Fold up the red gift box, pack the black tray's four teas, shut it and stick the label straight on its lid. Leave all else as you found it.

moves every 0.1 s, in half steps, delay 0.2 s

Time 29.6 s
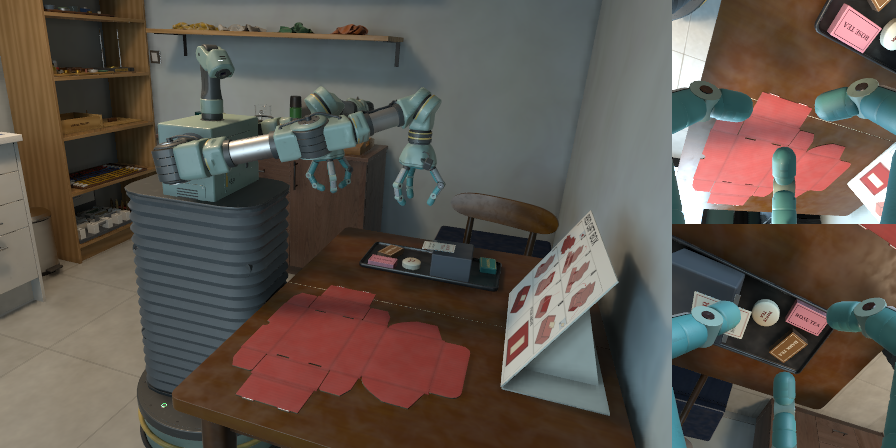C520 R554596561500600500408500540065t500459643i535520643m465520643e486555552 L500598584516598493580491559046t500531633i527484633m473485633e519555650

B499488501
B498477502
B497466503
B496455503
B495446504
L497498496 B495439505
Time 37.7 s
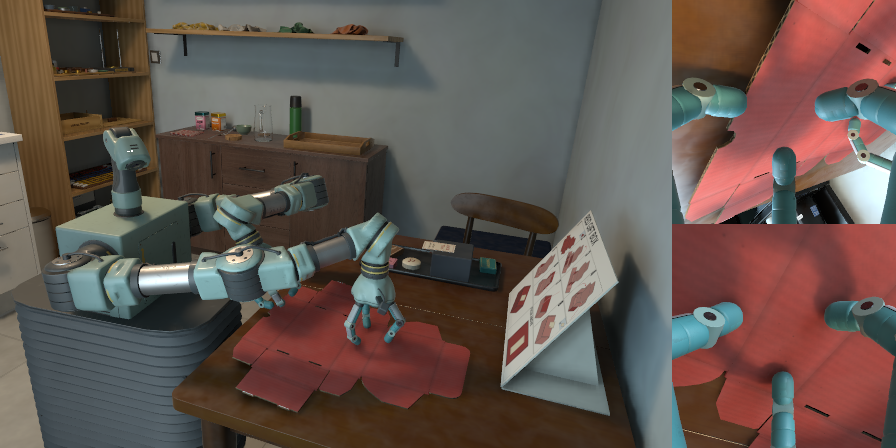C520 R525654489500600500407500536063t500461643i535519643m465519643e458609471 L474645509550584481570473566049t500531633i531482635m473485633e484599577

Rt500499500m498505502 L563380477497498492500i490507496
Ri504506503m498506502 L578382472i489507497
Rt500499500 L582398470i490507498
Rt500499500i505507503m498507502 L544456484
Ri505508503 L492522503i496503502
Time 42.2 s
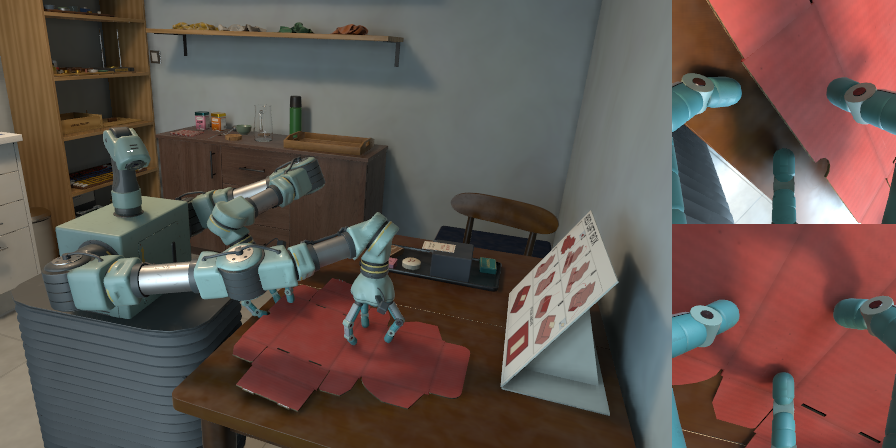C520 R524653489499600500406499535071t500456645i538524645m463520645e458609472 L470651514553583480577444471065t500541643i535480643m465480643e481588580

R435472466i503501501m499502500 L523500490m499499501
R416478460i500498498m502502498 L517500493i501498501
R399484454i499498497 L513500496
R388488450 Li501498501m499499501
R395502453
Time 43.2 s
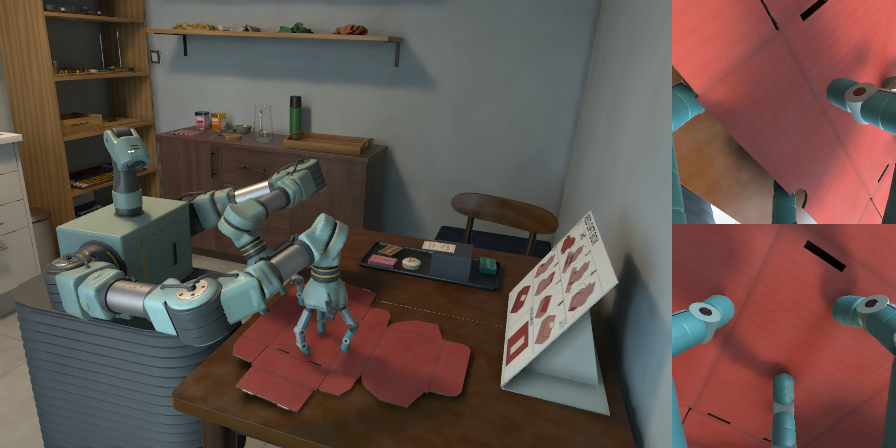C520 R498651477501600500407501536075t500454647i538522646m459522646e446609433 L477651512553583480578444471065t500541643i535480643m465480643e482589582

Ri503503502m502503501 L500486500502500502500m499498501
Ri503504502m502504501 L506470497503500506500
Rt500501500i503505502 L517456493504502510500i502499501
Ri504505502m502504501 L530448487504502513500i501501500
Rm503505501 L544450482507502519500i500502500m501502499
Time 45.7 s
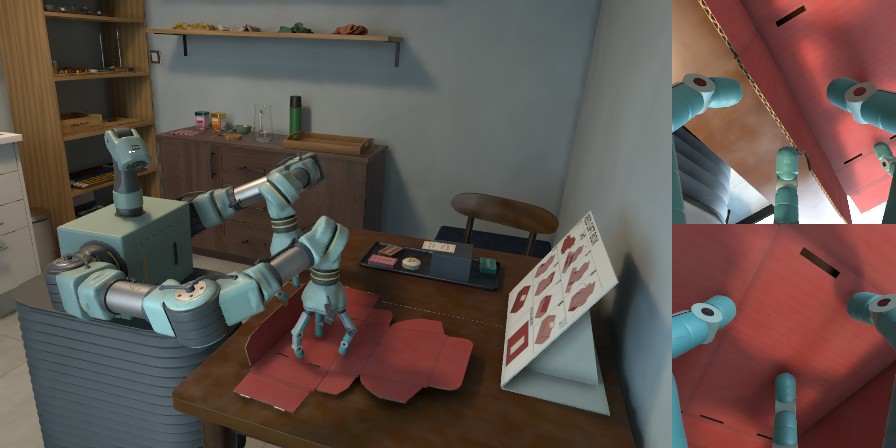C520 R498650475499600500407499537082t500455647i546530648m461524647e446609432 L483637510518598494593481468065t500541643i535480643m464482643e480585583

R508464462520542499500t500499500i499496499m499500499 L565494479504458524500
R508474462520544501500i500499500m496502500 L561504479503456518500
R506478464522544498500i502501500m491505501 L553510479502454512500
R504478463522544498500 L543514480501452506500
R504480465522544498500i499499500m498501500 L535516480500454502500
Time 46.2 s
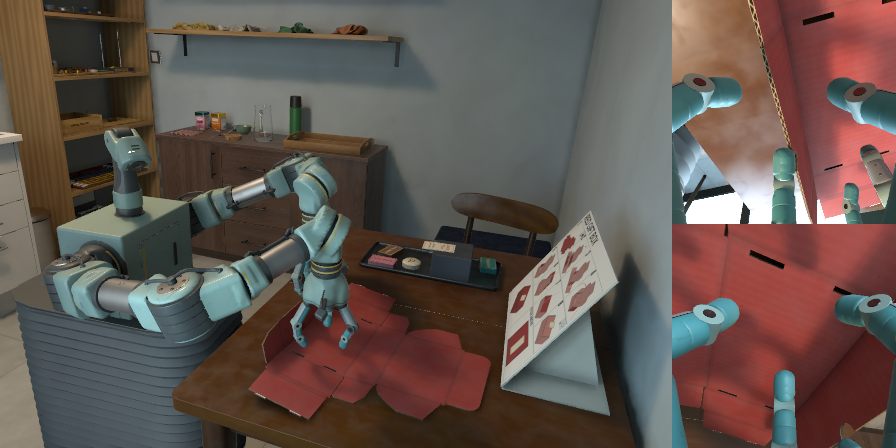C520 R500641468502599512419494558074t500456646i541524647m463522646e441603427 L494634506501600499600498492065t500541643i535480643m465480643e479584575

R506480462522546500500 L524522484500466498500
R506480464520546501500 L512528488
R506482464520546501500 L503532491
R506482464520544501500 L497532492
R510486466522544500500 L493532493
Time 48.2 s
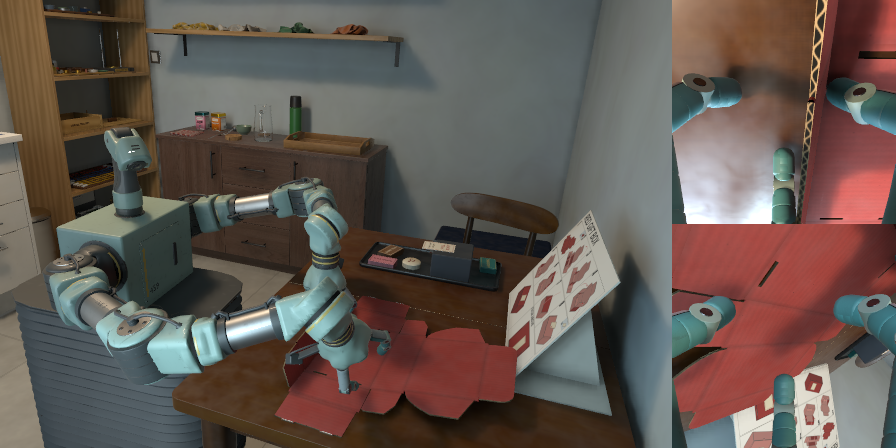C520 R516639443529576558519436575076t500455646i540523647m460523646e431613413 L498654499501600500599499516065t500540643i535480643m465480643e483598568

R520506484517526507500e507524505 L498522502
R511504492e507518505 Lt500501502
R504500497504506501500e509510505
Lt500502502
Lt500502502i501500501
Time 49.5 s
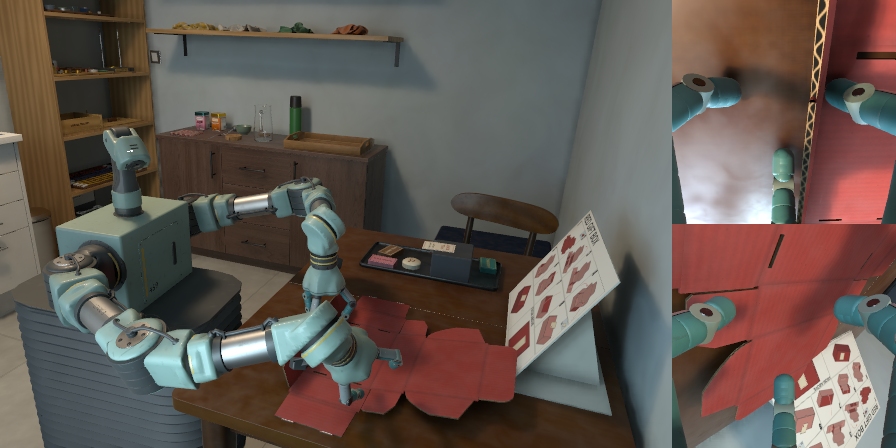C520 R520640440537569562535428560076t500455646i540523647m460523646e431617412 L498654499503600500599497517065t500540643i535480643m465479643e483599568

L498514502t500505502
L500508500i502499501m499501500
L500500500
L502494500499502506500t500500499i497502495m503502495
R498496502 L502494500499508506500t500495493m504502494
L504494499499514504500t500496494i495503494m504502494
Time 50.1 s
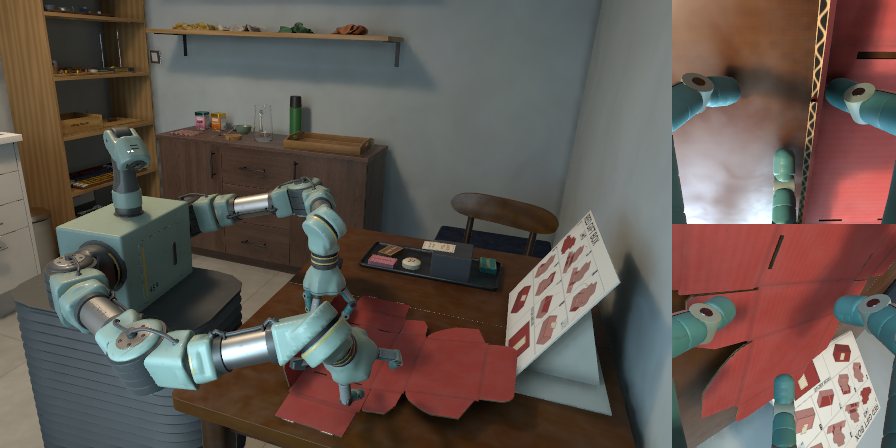C520 R520641440537569562535428559076t500455646i540523647m460523646e431617412 L498654499503600500599497517065t500540643i536479644m464480643e483598568

L502492500498518502500t500495494i496502494m504502494
L502492502500520500500i496502494m504502495
L502494502500522500500i496502495m504502496
L504496501500522500500t500499498i496502498m504502498
L504496501500522500500t500498497i496502499m504502499
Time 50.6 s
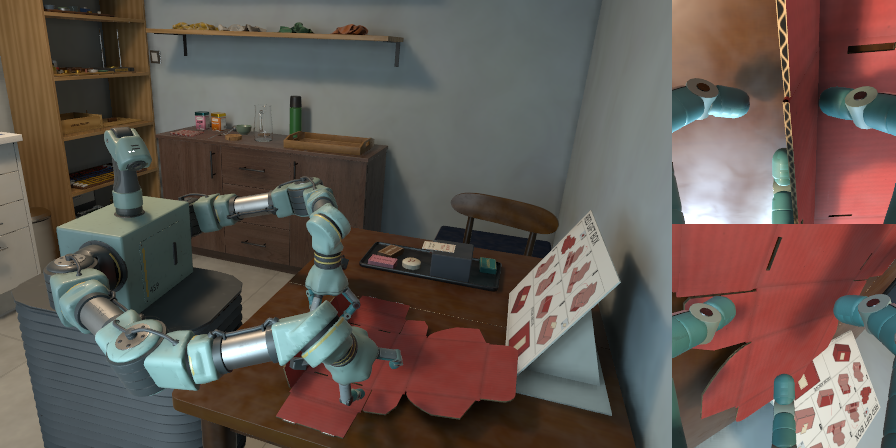C520 R520640440537569562535428559076t500455646i540523647m460523646e430617412 L499653499500600500600500507051t500534636i528484634m472484634e483598567

L504496501500522500500t500497497i496503500m504503500
L504496501500522500500t500496499i496503500m504503500
L504496501500522500500t500496500i496502500m504502500
L504496501500522500500i496502500m504502500
L504498501500522500500t500498500i496502500m504502500
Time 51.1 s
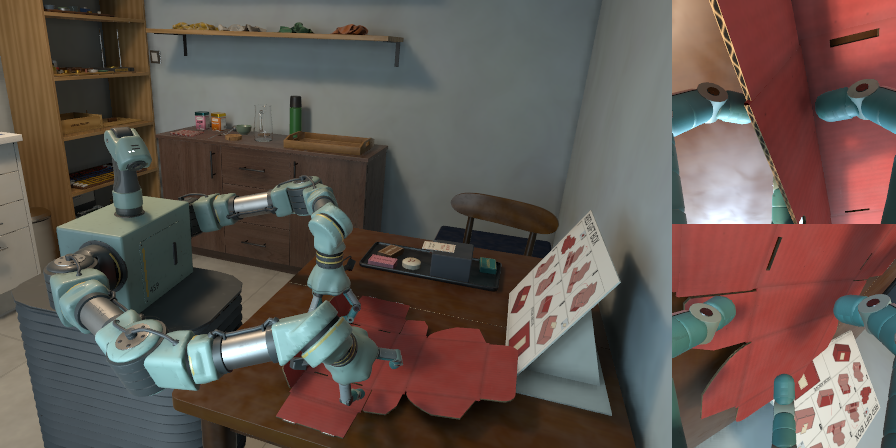C520 R520640440537569562535428559076t500455646i540523647m460523646e430617412 L501653498500600500600500492040t500531633i523487633m477487633e483597567

L504498501500520500500t500494500i496502500m504502500
L504498501500520500500i496502500m504502500
L504496501500522500500t500495500i496502500m504502500
L504496501500522500500t500496500i496503500m504503500
L504496501498522500500t500496500i496503500m504503500
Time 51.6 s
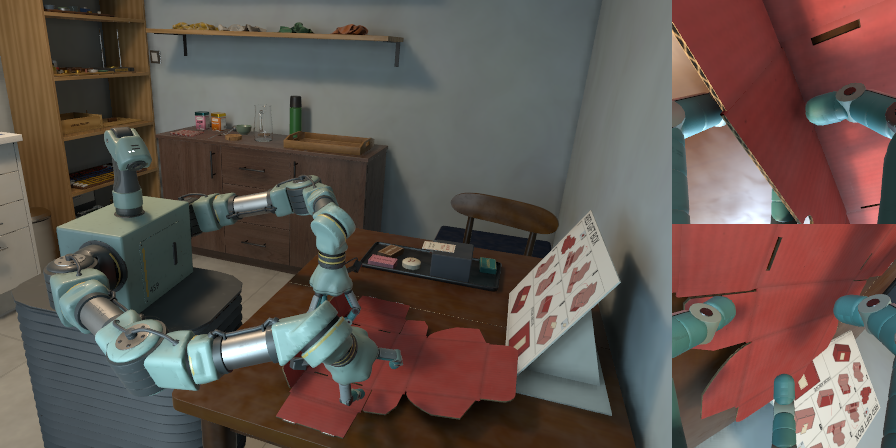C520 R520640440537569562535428559076t500455646i540523647m460523646e430617412 L502653498500600500597500477027t500524633i518490632m483490633e482596566

L504496499498520500500t500495500i496503500m504503500
L504496501500516500500t500495500i496502500m504502500
Lt500495500i496502500m505502500
Lt500495500i495502500m505503500
Lt500495500i495503500m505503500
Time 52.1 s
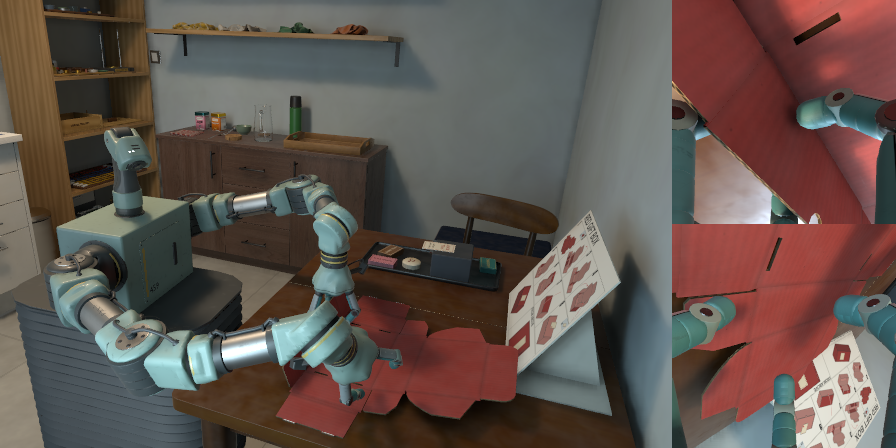C520 R520640440537569562535428559076t500455646i540523647m460523646e430617412 L503653498500600500593500464015t500518633i512493633m488493633e482596566

Lt500495500i495503500m505503500
L496498503t500495499i495503499m505503499
L492498503t500499498i499502498m502502498
L485498509t500496497i496503496m504504496
L474498517t500494495i493505493m507505493
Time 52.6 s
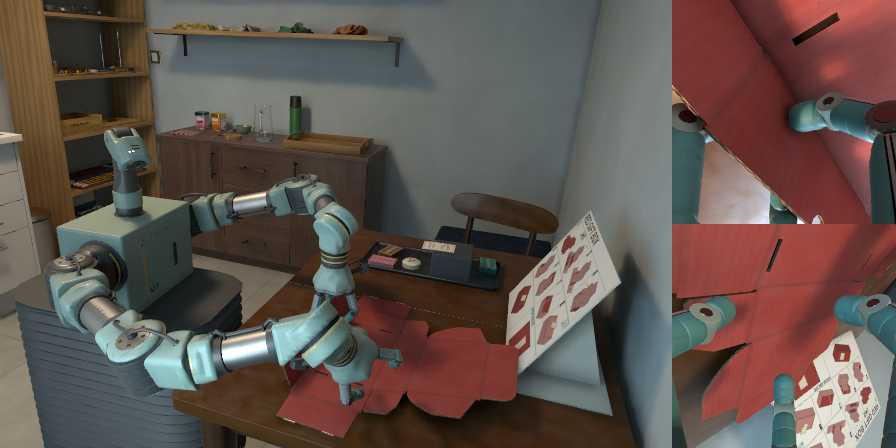C520 R520640440537569562535428559076t500455646i540523647m460523646e430617412 L503652498500600500593500464005t500513634i507495634m493495634e482596565

L462498525t500492495i491506492m509506492
L449498531
L439496535498498500500
L433496538
L434498540
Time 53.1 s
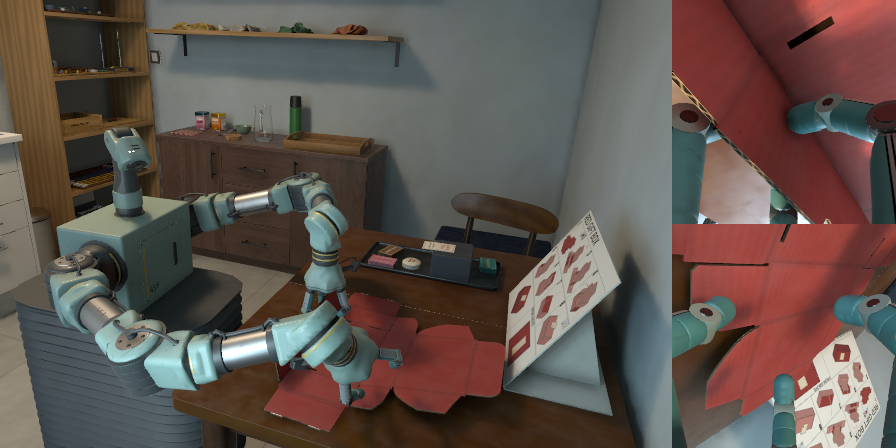C520 R520640440537569562535428559076t500455646i540523647m460523646e430617412 L498653501500600500593500463002t500512632i506496631m494496632e483595570

L437498537
L445498534
L456498526
L469498520
L480498512
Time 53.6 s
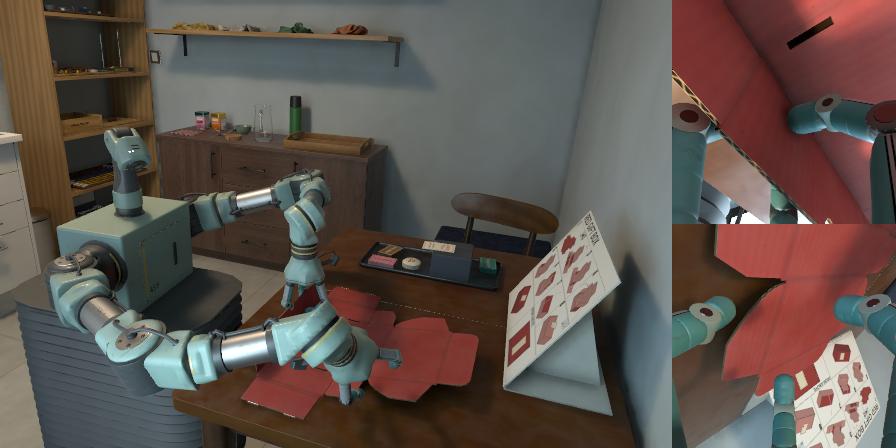C520 R520640440537569562535428559076t500455646i540523647m460523646e430617412 L485652508501600499593499464001t500512632i506496631m494496632e484595578

hold
hold
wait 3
L499498504
L497498505
L497498507
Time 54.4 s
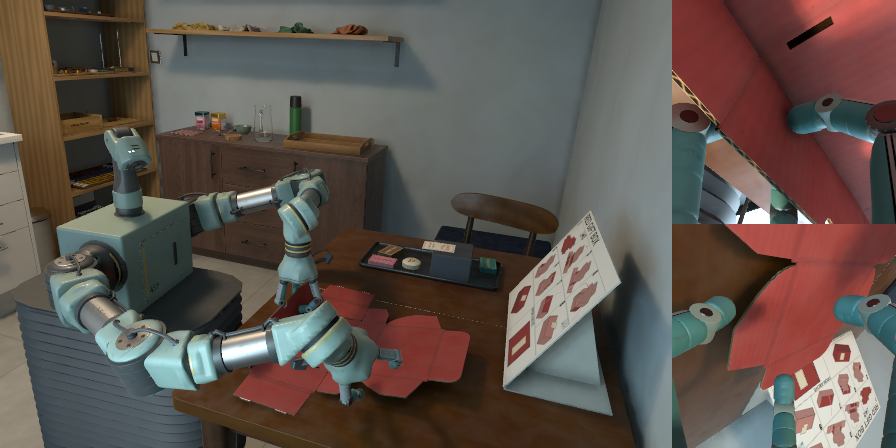C520 R520640440537569562535428559076t500455646i540523647m460523646e430617412 L482652510500600500593500464001t500512632i506496631m494496632e484595580

hold
hold
hold
Li493505495m508505494
Lt500499500i500500501m500501500
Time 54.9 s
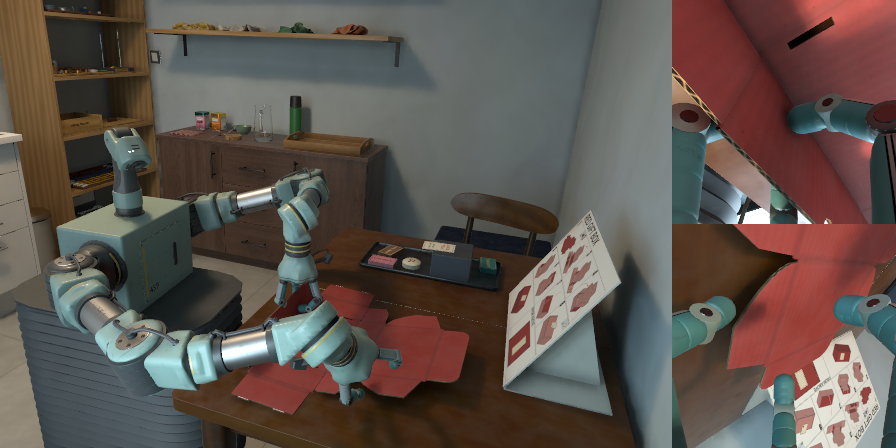C520 R520640440537569562535428559076t500455646i540523647m460523646e430617412 L482652510500600500593500464001t500512632i506496631m494496632e484595581

Lt500516508i516491508m484491508
Lt500525510i527484511m472484511
Lt500526509i527485510m471484510
Lt500516503m481489505
Lt500508501
Lt500504501m498499500
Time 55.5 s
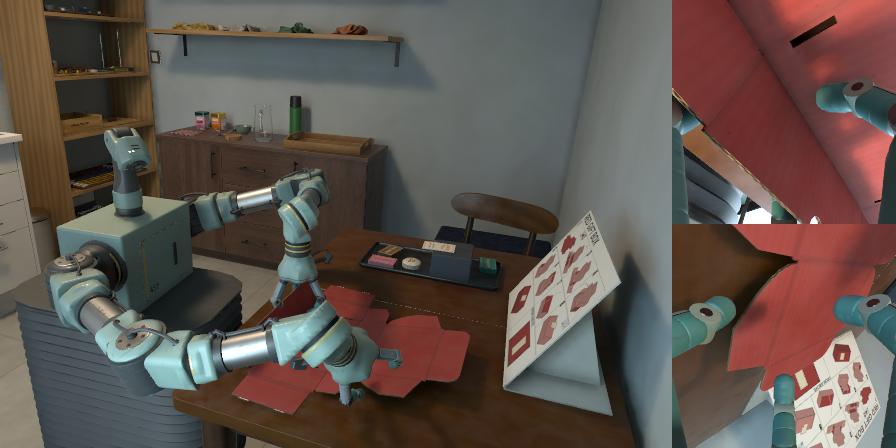C520 R520640440537569562535428559076t500455646i540523647m460523646e430617412 L482652510500600500593500464055t500536642i530482642m469482643e484595581

Lt500501500
Lt500501500
hold
hold
L498492502
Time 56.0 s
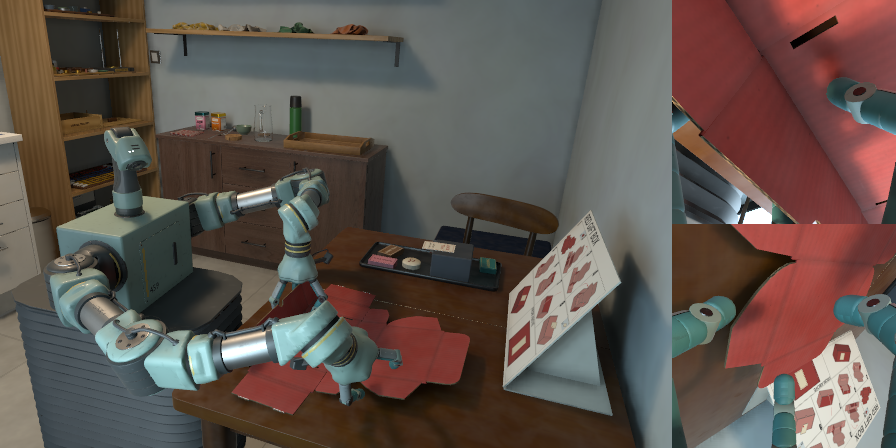C520 R520640440537569562535428559076t500455646i540523647m460523646e430617412 L482652510500600500593500464065t500541643i535480643m465480643e484595581

L498468502
L496440503
L496414501500498500500
L500402500500494500500
L509398494500484500500
L523402490500474500500
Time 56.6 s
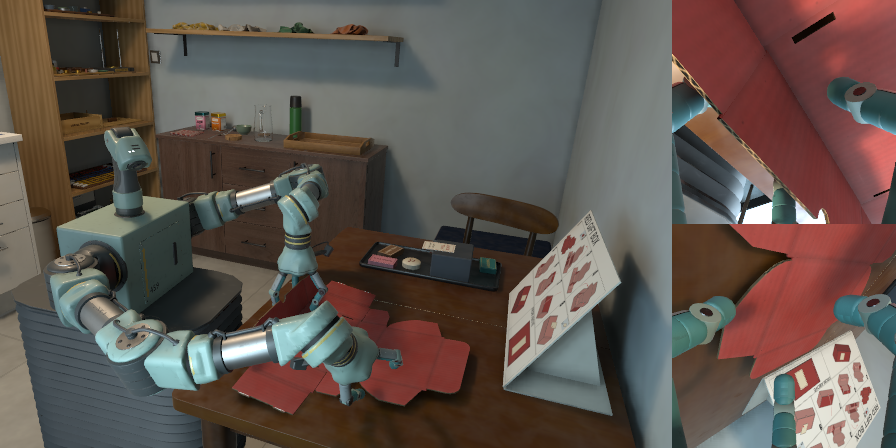C520 R520640440537569562535428559076t500455646i540523647m460523646e430617412 L482646510500600500593500465066t500541643i535480643m465480643e482591581

L541428481500464500500
L556458474500458500500
L564488471500454500500
L564508471500452500500
L554530474500452498500
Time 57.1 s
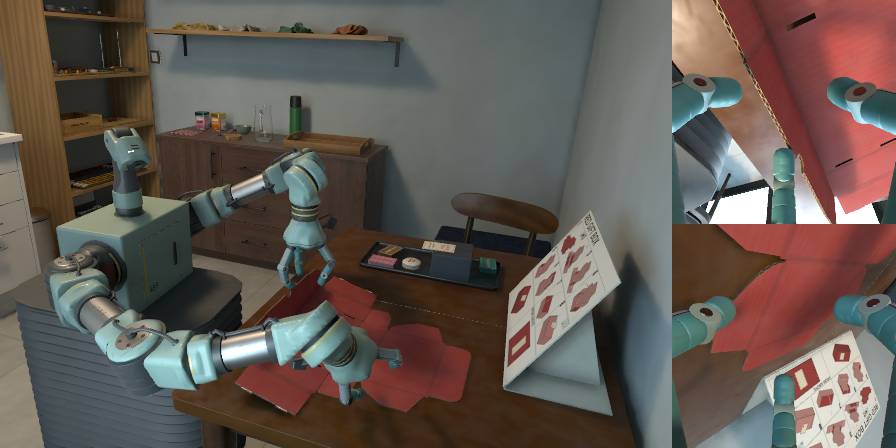C520 R520640440537569562535428559076t500455646i540523647m460523646e430617412 L486630508500600500598500478066t500541643i535480643m465479643e477581577

L543546478500454498500
L525560481500466498500
L509568482
L497570482e519556482
L493570481e517556483
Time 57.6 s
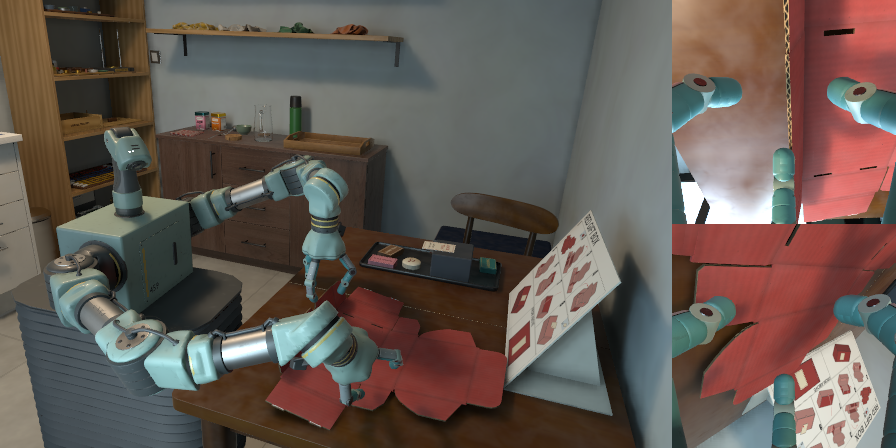C520 R520640440537569562535428559076t500455646i540523647m460523646e430617412 L497635502500600500599500512066t500541643i535480643m465479643e479585570

L493562485e516552485
L494554491
L495544497
L496540501
L498536502
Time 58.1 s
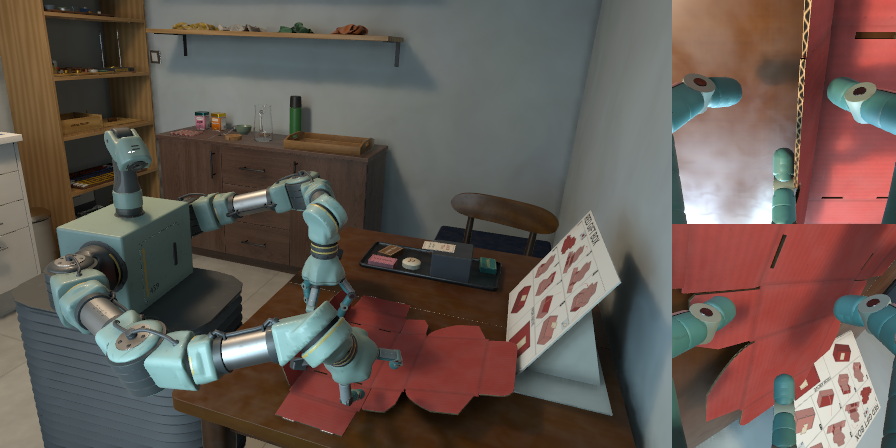C520 R520640440537569562535428559076t500455646i540523647m460523646e430617412 L497649499500600500599500515065t500541643i535480643m465480643e482595567

L498536502
L498526502t500499500
Lm499500500
Lt500499501
hold
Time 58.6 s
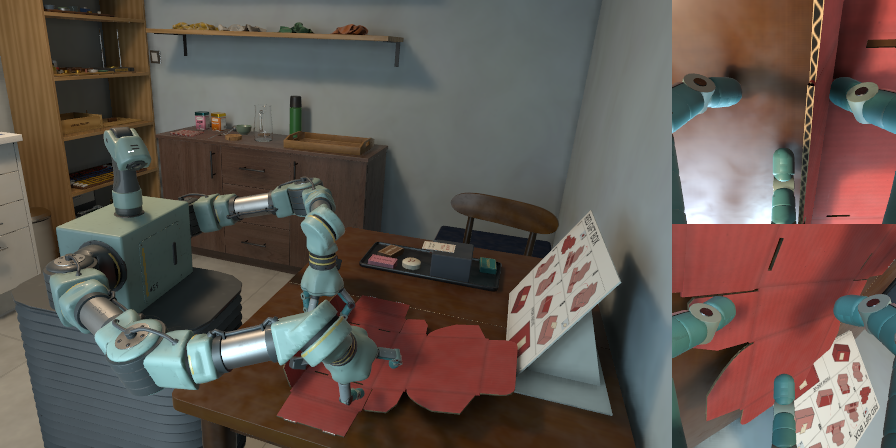C520 R520640440537569562535428560076t500455646i540523647m460523646e430617412 L497654498502600499599499515066t500542642i535480643m465479643e483598568

Li501500500
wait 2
L496514503t500499502i501500501
L496506503
L498500502
L498494502t500498500i497502495m503503495
L500494502499506506500t500499500i496503494m504503494
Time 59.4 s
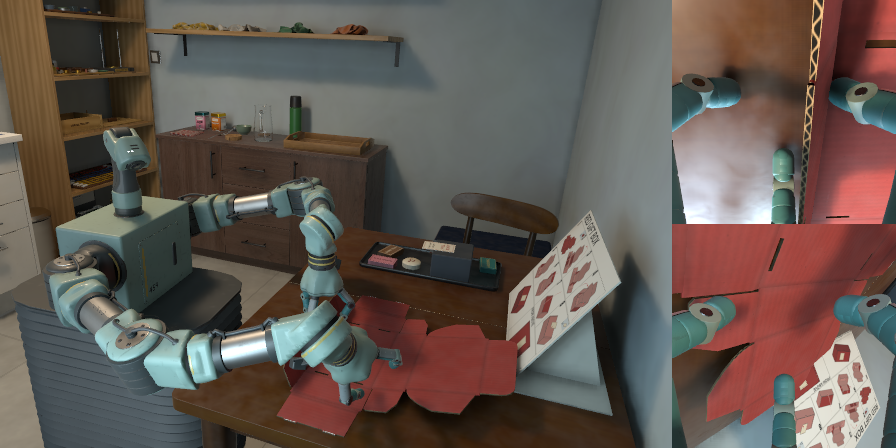C520 R520640440537569562535428560076t500455646i540523647m460523646e430617412 L497654498503600500599497515066t500541643i535479643m465479643e483598568

L502494502499512504500t500501500i496502494m504503494
L504494501500518502500t500501500i496502494m504502494
L504494501500520502500i496502495m504502495
L504494501500520502500i496502496m504502496
L506494501500520500500i496502498m504502498
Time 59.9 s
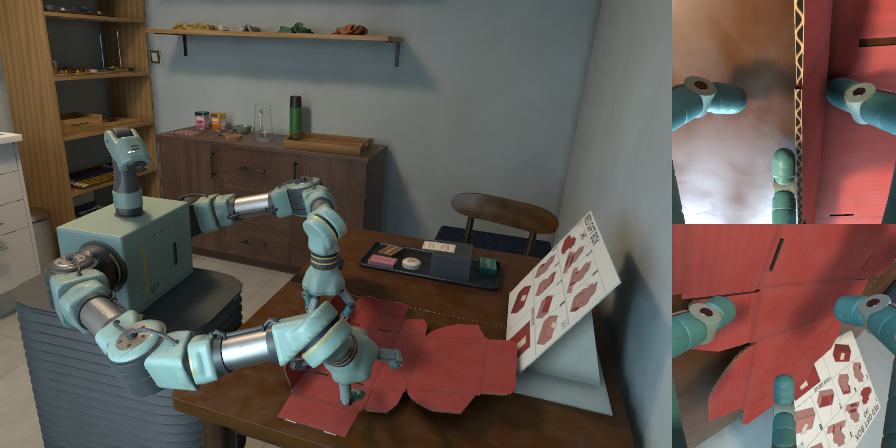C520 R520641440537569562535428559076t500455646i540523647m460523646e430617412 L498654498501600500599499512059t500540643i531482637m469482637e483598567

L506494501500522500500i496502499m504502499
L506496501500522500500i495503500m504503500
L506496501500522500500i496503500m504503500
L506496501500520500500i496503500m504503500
L506496501498520500500i495503500m504502500
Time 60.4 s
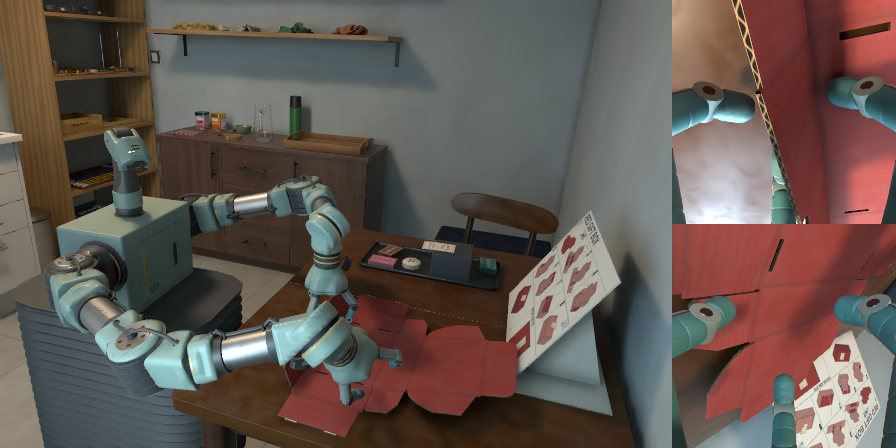C520 R520640440537569562535428559076t500455646i540523647m460523646e430617412 L499653498500600500600500498050t500541643i525485633m475485632e482597566

L506496501498520500500m504502500
L506496501500522500500i495502500m504502500
L506496501500522500500i495502500m504502500
L506496499500522498500i495503500m504502500
L506496499500520498500i496503500m504502500
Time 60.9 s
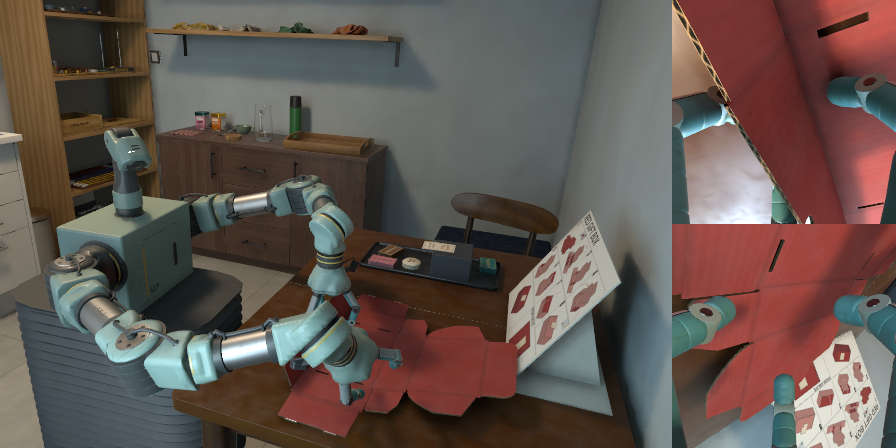C520 R520640440537569562535428559076t500455646i540523647m460523646e430617412 L500653498500600500599500484041t500541643i519489633m481489632e482596566

L504496501500520500500i496503500m504502500
L504496501500520500500i495503500m504503500
Li495503500m504503500
Li495503500m504503500
Li495503500m504502500
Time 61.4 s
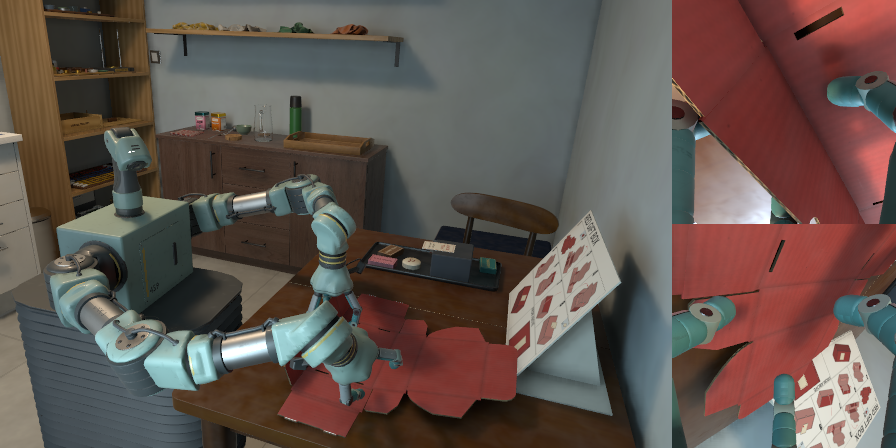C520 R520640440537569562535428559076t500455646i540523647m460523646e430617412 L502652497500600500595500468031t500541643i512493633m487492633e482595565

Li495503499m505502500
Li495503499m505502500
Lm505503500
L495498505t500497499i499501499m501501499
L488498510t500489494i495503496m504502496
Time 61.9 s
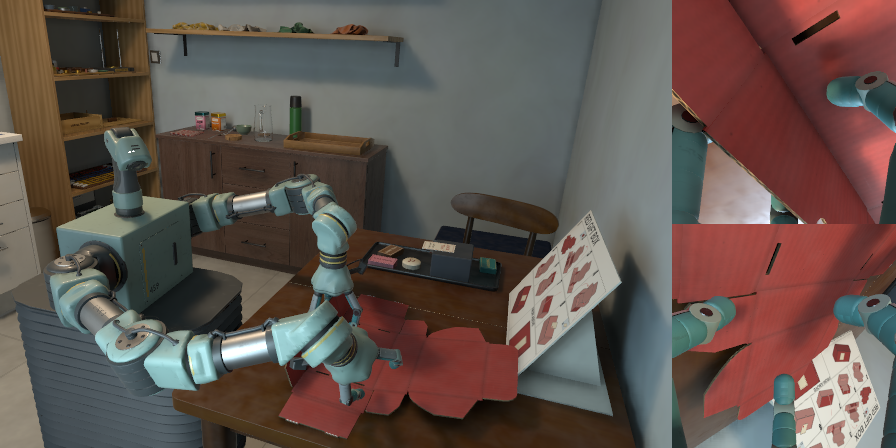C520 R520640440537569562535428559076t500455646i540523647m460523646e430617412 L502652497500600500594500465022t500541643i506496633m492495633e482595565

L474498517t500490490i497501499m504502499
L461496523t500491491
L449496531
L439496537500502500500
L434498540t500502500i494502496m505502496
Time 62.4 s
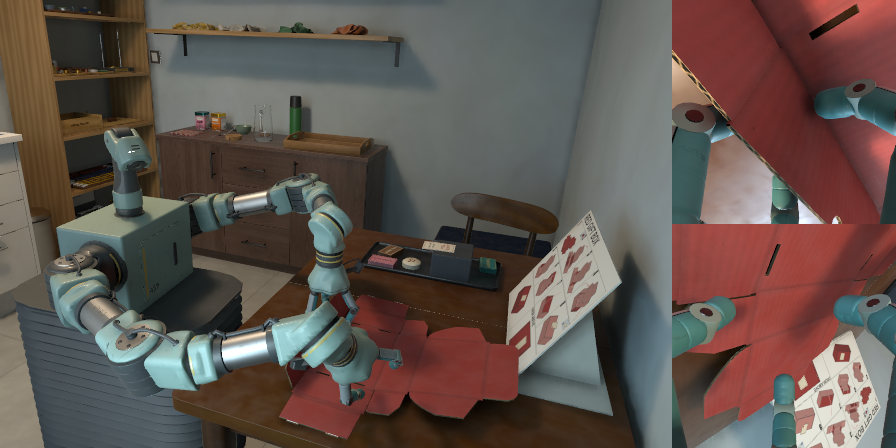C520 R520640440537569562535428559076t500455646i540523647m460523646e430617412 L500652498500600500594500465014t500531636i506498633m493497633e482595567

L434498540t500499500i491504493m508504494
L437498537t500497499i489504492m509504492
L445498532t500498499i493502494m507502495
L456498526t500501500i494500496m505501497
L469498520t500501500i495500496
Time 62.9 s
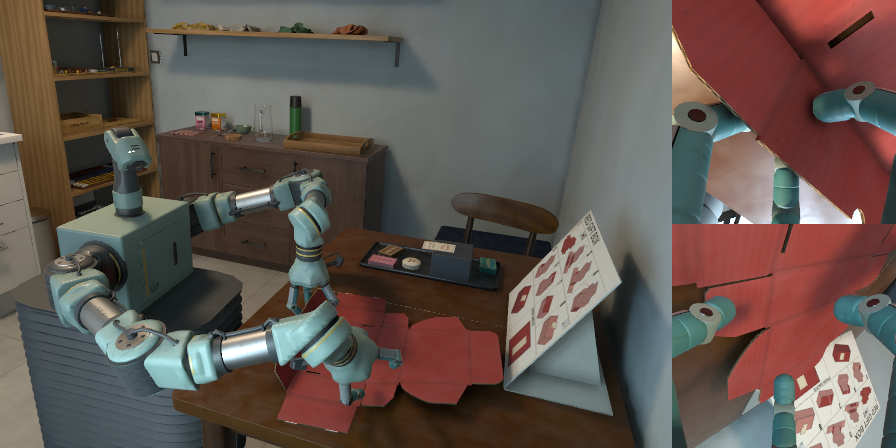C520 R520640440537569562535428559076t500455646i540523647m460523646e430617412 L488652506501600500593499464011t500529633i506500633m494500633e483594576

L480498514m504500497
Li495500496
Lm503500497
hold
Li496500497
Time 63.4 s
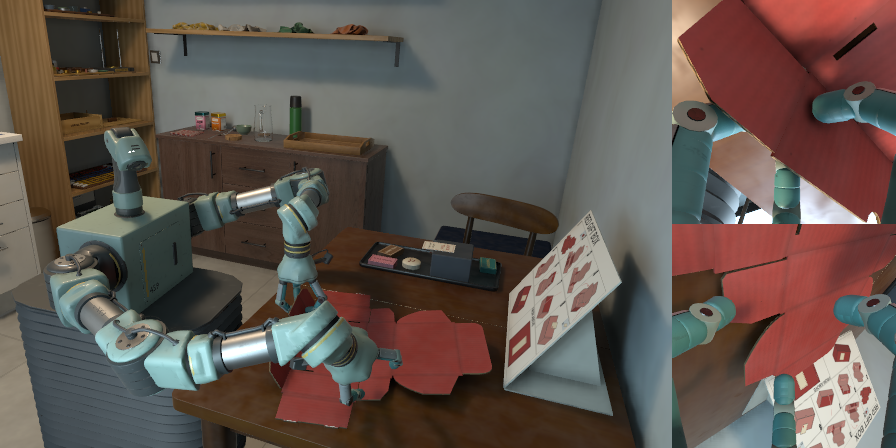C520 R520640440537569562535428559076t500455646i540523647m460523646e430617412 L482652509500600500593500464011t500529632i506501632m494500632e483594580

hold
Lm503500498
Li497500497
hold
Li497500498
Lm502500498
Li497500498
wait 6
Li498500498
Li497501498m502501498
Lt500499500m503501498
Lt500500501i498500499m501500499
Lm502500499
Li497500499
L502496498496492490500t500499500i496500499m504500499
L507494493495484481500t500499499i495501498m505501498
L510492490491476473500t500498499i494501497m507501498
